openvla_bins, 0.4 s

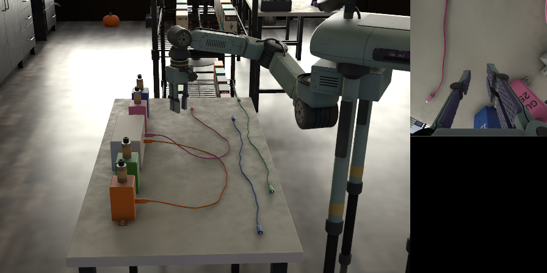R -90 -109 2010, -2 91 41, -75 26 -61, 29. Base. Camera 793, 0 -92 -40

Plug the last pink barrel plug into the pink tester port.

141 110 179 128 181 151 63 128 128 128
